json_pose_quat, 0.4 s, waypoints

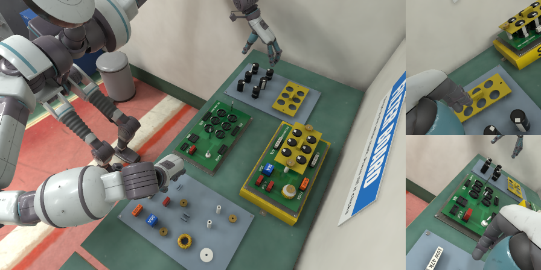R 733 -193 897, 0 0 -100, 5 100 0, 29, tips 21 24 153, 22 92 155, 9 54 92. L 721 487 973, 0 -1 -100, -100 0 0, 119, tips 21 14 152, 30 -130 154, 6 -130 154. Base. Camera 1031 -477 1721, -31 50 -81, 84 54 2
{"right": {"position": [0.733, -0.193, 0.897], "rotation": [0.000, -0.027, -1.000, -0.002], "gripper": 0.029, "thumb": [0.021, 0.024, 0.153], "index": [0.022, 0.092, 0.155], "middle": [0.009, 0.054, 0.092]}, "left": {"position": [0.721, 0.487, 0.973], "rotation": [0.003, 0.707, -0.707, 0.003], "gripper": 0.119, "thumb": [0.021, 0.014, 0.152], "index": [0.030, -0.130, 0.154], "middle": [0.006, -0.130, 0.154]}, "base": [0.000, 0.000, 0.000]}

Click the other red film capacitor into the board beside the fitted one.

{"right": {"position": [0.742, -0.241, 0.871], "rotation": [0.001, -0.023, -1.000, 0.002], "index": [0.022, 0.093, 0.155], "middle": [0.009, 0.054, 0.093]}}
